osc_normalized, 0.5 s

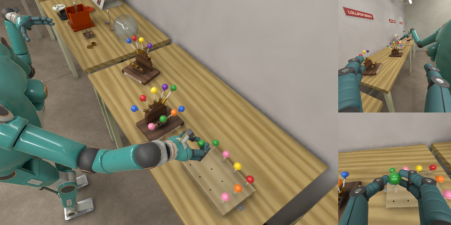R 645 -522 1037, 84 15 -52, 14 -99 -5, 18, tips 0 -19 144, 12 17 147, -12 15 146. L 231 354 1116, 53 -85 -7, -84 -51 -18, 126, tips 0 75 145, 12 -74 147, -12 -74 147. Base. Camera 368 -861 1690, 28 59 -76, 90 -43 0

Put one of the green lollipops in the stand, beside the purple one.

[0.235, 0.653, 0.268, 0.168, 0.043, 0.077, 0.95, 0.000, 0.011, -0.006, 0.000, -0.007, -0.006, 0.000, -0.013, -0.008, 0.000, 0.000, 0.000, 0.000, 0.000, 0.000, -1.00, 0.000, 0.000, 0.000, 0.000, 0.000, 0.000, 0.000, 0.000, 0.000, 0.000, 0.000, 0.000]
